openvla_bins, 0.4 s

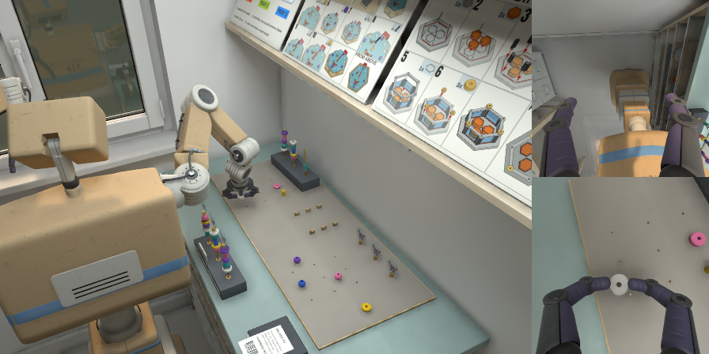R -91 73 1627, -2 43 90, 99 -10 6, 22, tips 0 -21 129, 0 17 130. L -698 -44 1353, 5 83 55, 91 -27 32, 126, tips 0 75 146, 0 -74 147. Base. Camera 1001, -5 -83 -56

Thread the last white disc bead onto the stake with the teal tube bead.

175 85 120 130 173 157 15 128 127 128 128 131 130 128 128 128 128 128 128 255 128 128 128 128 128 128 128 128 128
